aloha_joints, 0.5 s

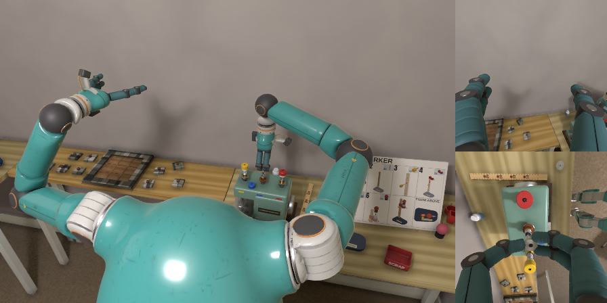R joints 102 43 -62 86 89 -100 -111, 530 -71 243, 0 -1 -100, -100 6 0, 10, tips 0 -17 129, 12 9 130, -12 11 131. L joints 37 71 52 142 -110 84 -55, 416 342 567, 98 -17 -7, -17 -99 -2, 126, tips 0 75 145, 12 -74 147, -12 -74 147. Torso joints 430. Base. Camera -401 -199 985, 78 22 -59, 24 -97 -4
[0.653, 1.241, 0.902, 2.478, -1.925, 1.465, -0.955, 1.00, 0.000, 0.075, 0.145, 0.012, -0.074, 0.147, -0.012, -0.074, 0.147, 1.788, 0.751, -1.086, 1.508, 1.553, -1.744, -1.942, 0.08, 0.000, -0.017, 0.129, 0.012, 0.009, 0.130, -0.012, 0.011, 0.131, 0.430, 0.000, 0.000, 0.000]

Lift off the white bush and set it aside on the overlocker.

[0.653, 1.242, 0.901, 2.478, -1.925, 1.465, -0.955, 1.00, 0.000, 0.075, 0.145, 0.012, -0.074, 0.147, -0.012, -0.074, 0.147, 1.717, 0.843, -1.072, 1.673, 1.551, -1.727, -1.887, 0.00, 0.000, -0.012, 0.127, 0.012, 0.007, 0.129, -0.012, 0.007, 0.129, 0.430, 0.000, 0.000, 0.000]
